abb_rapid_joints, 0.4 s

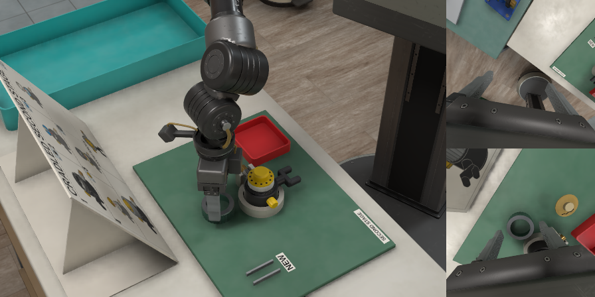R joints 107 0 -130 63 -60 33 -144, 640 -106 51, 0 0 -100, -87 -49 0, 75. L joints 138 33 -133 94 -75 37 141, 531 343 239, 0 0 -100, 0 -100 0, 110. Torso joints 623. Camera 1307 438 1024, -56 -44 -70, -59 80 -3
T_ROB_R: MoveAbsJ [107.5,-0.1,-130.4,62.9,-60.1,33.4,-143.6], vmax, fine, tool0;
T_ROB_R: g_MoveTo 75.2;
T_ROB_L: MoveAbsJ [138.0,33.2,-133.3,94.4,-74.7,37.4,141.0], vmax, fine, tool0;
T_ROB_L: g_MoveTo 110.0;
Set_torso [623.5];

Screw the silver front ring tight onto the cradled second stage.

T_ROB_R: MoveAbsJ [105.2,-0.2,-130.8,62.4,-58.8,31.7,-143.3], vmax, fine, tool0;
